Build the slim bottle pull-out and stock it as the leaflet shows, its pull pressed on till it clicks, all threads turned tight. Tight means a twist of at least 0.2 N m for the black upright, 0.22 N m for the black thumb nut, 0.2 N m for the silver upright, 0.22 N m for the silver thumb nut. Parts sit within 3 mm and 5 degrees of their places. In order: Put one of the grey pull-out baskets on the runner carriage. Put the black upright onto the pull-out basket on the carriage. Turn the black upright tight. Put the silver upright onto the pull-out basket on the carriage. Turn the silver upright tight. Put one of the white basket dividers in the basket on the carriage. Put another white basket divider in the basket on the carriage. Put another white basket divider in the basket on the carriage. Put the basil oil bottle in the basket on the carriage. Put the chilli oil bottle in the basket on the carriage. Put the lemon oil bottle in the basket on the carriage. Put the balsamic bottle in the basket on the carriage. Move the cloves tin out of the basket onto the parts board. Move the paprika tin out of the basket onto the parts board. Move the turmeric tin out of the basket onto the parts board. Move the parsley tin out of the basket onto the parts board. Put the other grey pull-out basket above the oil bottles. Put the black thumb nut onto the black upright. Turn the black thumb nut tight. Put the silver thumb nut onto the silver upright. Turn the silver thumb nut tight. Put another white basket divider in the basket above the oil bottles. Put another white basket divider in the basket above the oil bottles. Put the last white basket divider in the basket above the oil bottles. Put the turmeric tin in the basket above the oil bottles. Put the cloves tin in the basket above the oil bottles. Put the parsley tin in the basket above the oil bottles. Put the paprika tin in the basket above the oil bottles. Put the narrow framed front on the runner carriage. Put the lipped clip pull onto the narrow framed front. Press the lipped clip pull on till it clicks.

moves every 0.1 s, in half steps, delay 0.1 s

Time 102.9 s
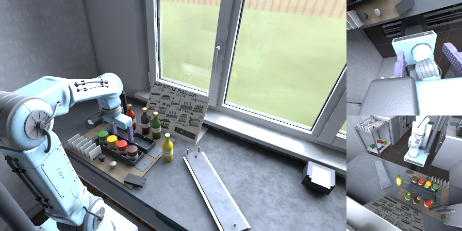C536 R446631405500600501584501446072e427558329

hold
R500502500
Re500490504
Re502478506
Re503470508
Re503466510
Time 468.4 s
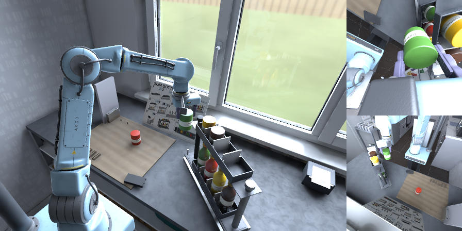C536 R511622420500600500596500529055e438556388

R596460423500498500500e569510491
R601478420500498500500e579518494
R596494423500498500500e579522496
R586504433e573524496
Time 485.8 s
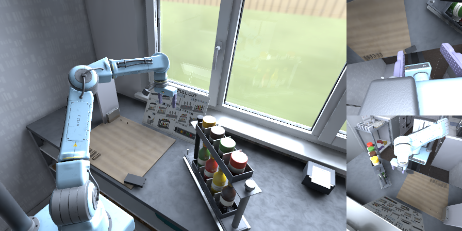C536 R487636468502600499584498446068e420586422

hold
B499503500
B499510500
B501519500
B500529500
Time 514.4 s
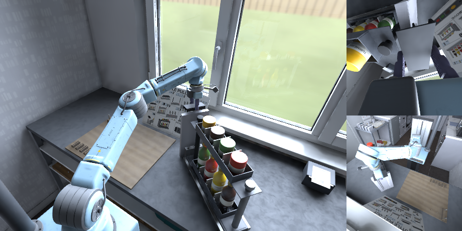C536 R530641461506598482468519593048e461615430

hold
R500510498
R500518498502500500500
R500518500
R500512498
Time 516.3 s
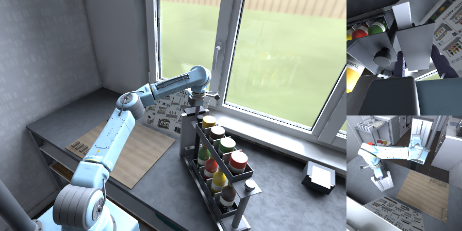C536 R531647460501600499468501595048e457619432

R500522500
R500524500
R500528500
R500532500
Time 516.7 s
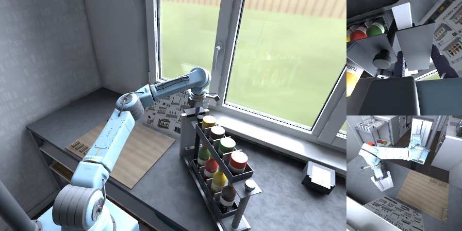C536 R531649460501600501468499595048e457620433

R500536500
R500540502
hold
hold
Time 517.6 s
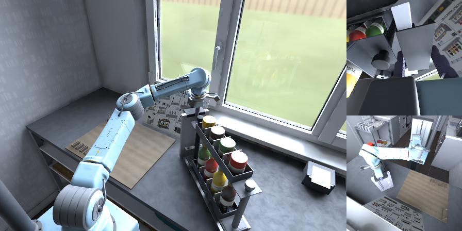C536 R531649460500600501467499595048e457620433

hold
R500494498498500502500
hold
hold
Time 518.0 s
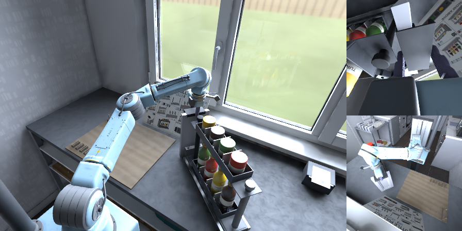C536 R531649460500600501468499595048e457619432

hold
hold
R498500498
R498504498
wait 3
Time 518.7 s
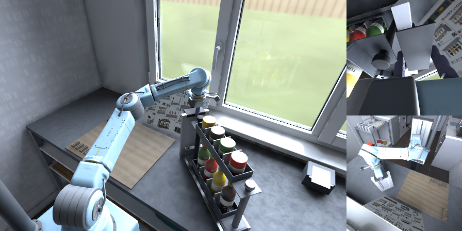C536 R531649460500600501468499595048e457620433

hold
R500502498498500502510
R500502498498500502506
hold
hold
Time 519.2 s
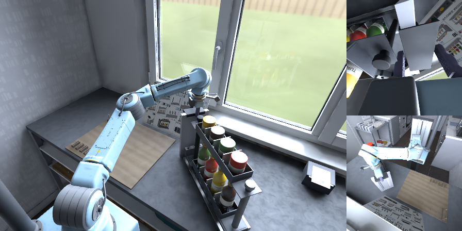C536 R531649460500600501468499595054e457620432

R500500494
R505500482
R506500480
hold
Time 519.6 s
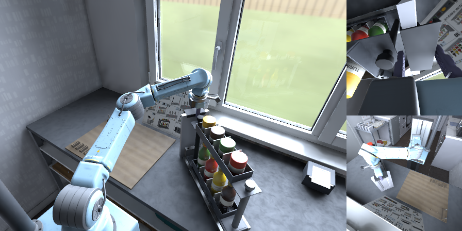C536 R531649458499600500468499595054e457619432

R500500500
R500500504
R498500506
R498500506
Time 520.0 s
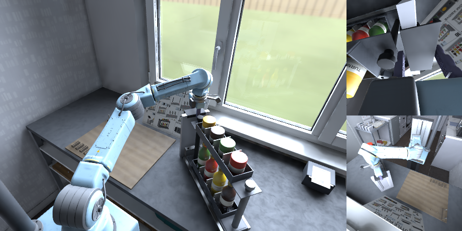C536 R531649458499600500468499595054e457619432

R498500504
R500500502
R500500502
R500500502
R500500502
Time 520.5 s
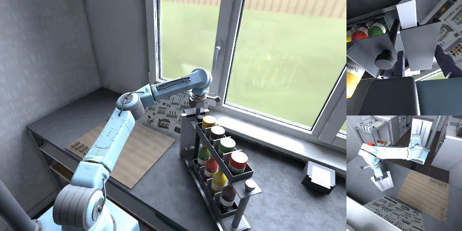C536 R531649459499600500468499595054e457619432

R500500502
R500500504
hold
R498500502
hold
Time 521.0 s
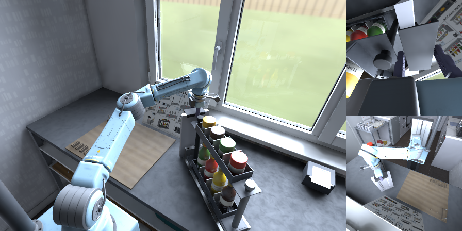C536 R531649459499600500468499595054e457619432

hold
hold
R500480500
R500458498
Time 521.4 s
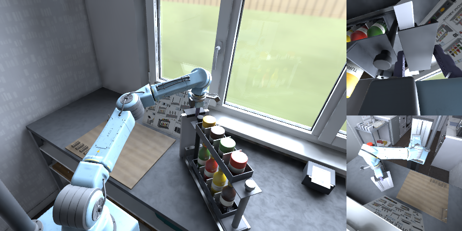C536 R531649459499600500468499595054e457619432

R495434490
R483426481
R460440455e452450492
R441462429e420460500
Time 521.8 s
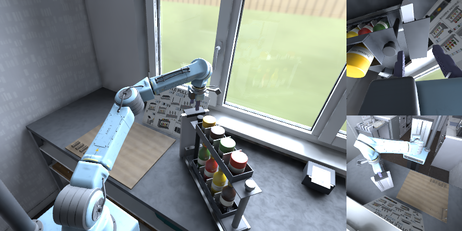C536 R529636457500600500468499595054e457609429

R436476423e416464499
R442484427
R454492444
R467496461
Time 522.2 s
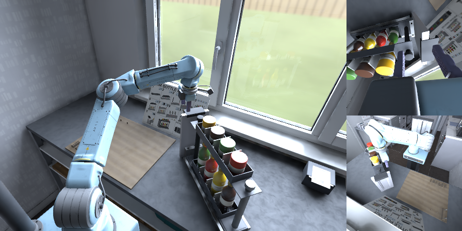C536 R517629442500600501468499595054e440601429

R484498479
hold
hold
hold
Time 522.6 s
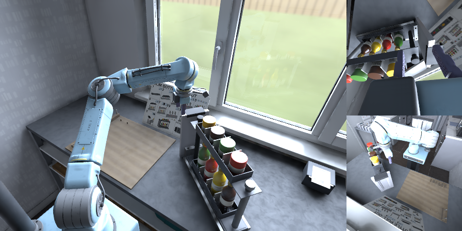C536 R512629436500600501468499595054e434599428

hold
hold
hold
hold
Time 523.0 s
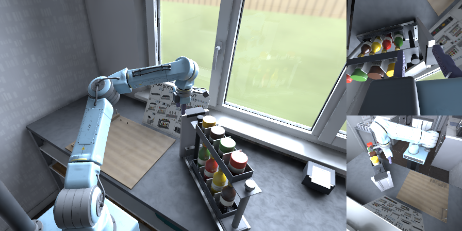C536 R512629436500600501468499595054e434599428

hold
hold
hold
hold
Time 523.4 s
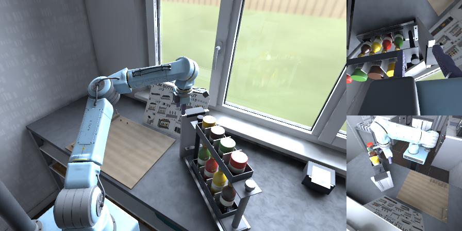C536 R512629436500600500468499595054e434599428

done
